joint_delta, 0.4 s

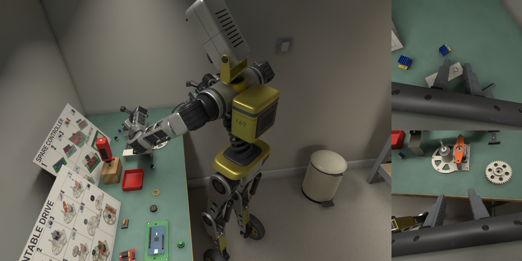R joints 49 46 -67 128 -124 58 11, 376 -26 137, 28 62 -73, 91 -42 -1, 42. L joints 50 27 -63 71 -164 58 63, 647 214 31, 69 15 -71, 22 -98 0, 25. Torso joints 482. Base. Camera -508 727 902, 58 -53 -61, -71 -70 -6

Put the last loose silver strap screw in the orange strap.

L503503502507504507497475
